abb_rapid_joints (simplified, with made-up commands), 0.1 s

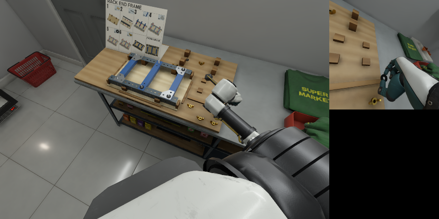R joints -14 39 108 0 -91 93, 315 -501 71, 0 0 -100, 14 -99 0, 9, tips 18 30 107, 18 63 108, 7 45 65, -10 41 58, -21 41 52. Torso joints 440. Base. Head -26 57. Camera 53 -36 709, 48 -23 -84, -44 -90 0
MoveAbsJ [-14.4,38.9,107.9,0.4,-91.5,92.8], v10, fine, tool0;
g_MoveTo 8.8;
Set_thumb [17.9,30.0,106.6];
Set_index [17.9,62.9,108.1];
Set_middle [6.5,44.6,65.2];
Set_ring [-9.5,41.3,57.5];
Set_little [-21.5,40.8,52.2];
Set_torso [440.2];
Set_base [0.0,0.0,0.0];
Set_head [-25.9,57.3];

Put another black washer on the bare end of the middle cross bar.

MoveAbsJ [-10.6,39.9,110.6,1.8,-99.5,93.8], v300, fine, tool0;
g_MoveTo 0.0;
Set_thumb [18.2,32.3,104.8];
Set_index [18.7,58.0,106.0];
Set_middle [6.5,44.1,65.5];
Set_ring [-9.6,41.4,57.4];
Set_little [-21.2,40.9,52.1];
